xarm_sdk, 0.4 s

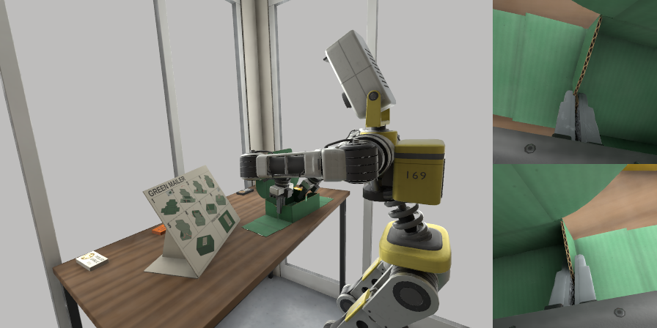R 430 -253 42, 59 -9 -80, -15 -99 0, 3. L 422 -20 47, 13 -2 -99, -15 -99 0, 3. Base. Camera -95 848 438, 62 -77 -17, -79 -61 -7
right.set_servo_cartesian([430.4, -252.8, 42.3, -179.9, -36.8, -8.4])
right.set_gripper_position(22)
left.set_servo_cartesian([421.9, -20.0, 46.8, 179.7, -7.9, -8.4])
left.set_gripper_position(20)
base.move(0.0, 0.0, 0.0)

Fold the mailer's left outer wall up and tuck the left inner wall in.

right.set_servo_cartesian([432.1, -254.9, 34.4, -180.2, -35.9, -8.3])
right.set_gripper_position(31)
left.set_servo_cartesian([422.3, -19.5, 55.8, 179.2, -8.1, -8.4])
left.set_gripper_position(229)
base.move(-0.1, 0.0, 0.0)
